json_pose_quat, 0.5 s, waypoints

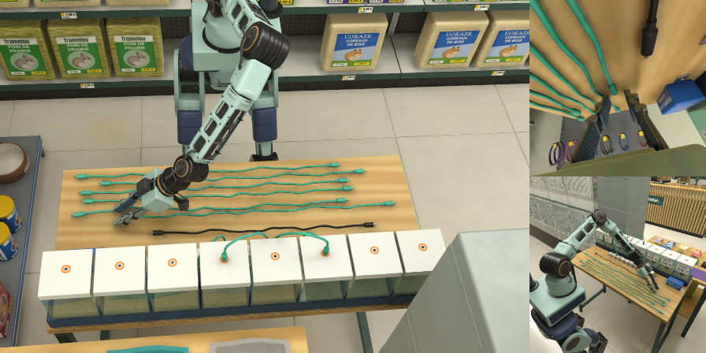R 531 -315 826, 1 -70 -71, 100 2 0, 34. Camera 1407 -89 2280, -56 10 -82, 9 99 6
{"arm": {"position": [0.531, -0.315, 0.826], "rotation": [0.270, 0.648, 0.660, -0.268], "gripper": 0.034}}

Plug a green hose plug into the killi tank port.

{"arm": {"position": [0.531, -0.285, 0.824], "gripper": 0.030}}
